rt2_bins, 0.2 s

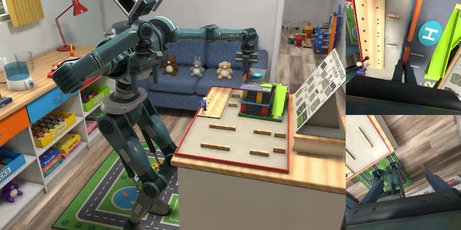R 239 -313 347, 0 -1 -100, -19 -98 1, 110. L 495 305 204, 1 0 -100, 100 2 1, 7. Base. Camera 794 -1301 800, -37 81 -46, 92 40 -3

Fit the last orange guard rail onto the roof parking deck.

0 128 128 128 128 128 128 0 128 131 126 128 128 128 255 128 128 128
